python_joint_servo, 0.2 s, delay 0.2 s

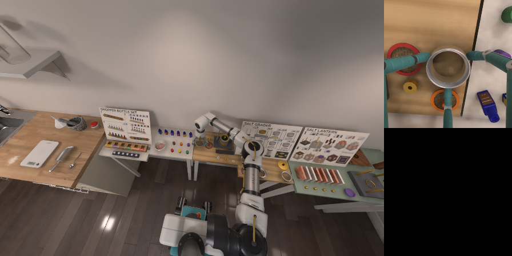R joints 91 14 -100 66 -88 80 166, 604 29 886, 0 -1 -100, 40 92 0, 71, tips 0 -41 199, 37 21 200, -37 21 200. Torso joints 364. Base. Camera 76 7 1878, 56 9 -82, 16 -99 0
arm.servo_j([1.581, 0.246, -1.744, 1.157, -1.528, 1.401, 2.892])
arm.gripper.move(0.071)
arm.move_thumb(0.000, -0.041, 0.199)
arm.move_index(0.037, 0.021, 0.200)
arm.move_middle(-0.037, 0.021, 0.200)
torso.move(0.364)
base.move(0.000, 0.000, 0.000)

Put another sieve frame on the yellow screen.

arm.servo_j([1.613, 0.277, -1.732, 1.204, -1.514, 1.429, 2.905])
arm.gripper.move(0.056)
arm.move_thumb(0.000, -0.029, 0.198)
arm.move_index(0.020, 0.011, 0.197)
arm.move_middle(-0.021, 0.012, 0.197)
